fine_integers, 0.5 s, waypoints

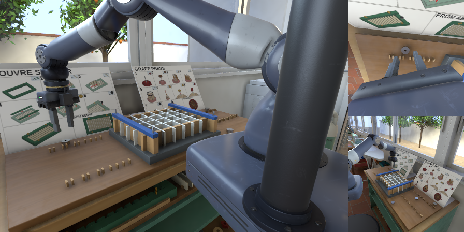R 535 436 88, 0 -1 -100, 62 -78 0, 40. Base. Camera -182 360 317, 87 -40 -29, -42 -91 2
53504,43603,8750,29643,10291,-90,4000,0,0,0

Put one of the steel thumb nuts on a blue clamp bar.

53512,43751,3206,29639,10394,56,4000,10,12,1
